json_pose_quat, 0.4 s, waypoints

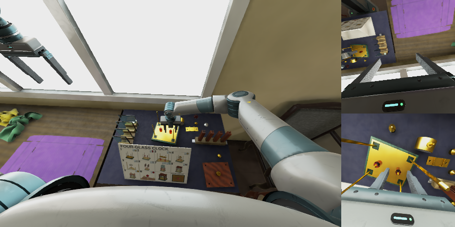R 525 33 862, 0 0 -100, 7 -100 0, 64. L 510 554 1307, 0 0 -100, 0 100 0, 128. Base. Camera 129 8 1636, 58 4 -81, 7 -100 0
{"right": {"position": [0.525, 0.033, 0.862], "rotation": [0.001, 0.999, 0.037, 0.001], "gripper": 0.064}, "left": {"position": [0.510, 0.554, 1.307], "rotation": [0.001, 0.000, -1.000, 0.000], "gripper": 0.128}, "base": [0.000, 0.000, 0.000]}

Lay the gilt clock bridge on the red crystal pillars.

{"right": {"position": [0.507, 0.001, 0.908], "rotation": [0.002, 0.995, -0.098, 0.001]}, "left": {"position": [0.510, 0.553, 1.307]}, "base": [0.000, 0.001, 0.001]}
